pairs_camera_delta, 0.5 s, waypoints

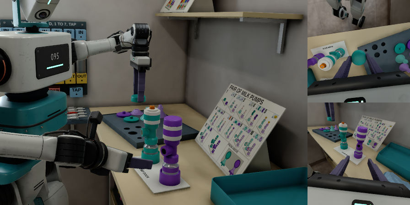R -49 160 905, 49 23 84, 83 16 -53, 73. L -61 -23 1325, -4 97 25, -29 -25 92, 57. Base. Camera 529, 3 -97 -25

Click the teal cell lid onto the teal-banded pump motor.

R: position x=+0 y=+0 z=+0 rotation rx=+0.1 ry=-0.1 rz=+0.1 | L: position x=+49 y=-17 z=-126 rotation rx=-0.4 ry=+11.2 rz=+2.7 grip=-10
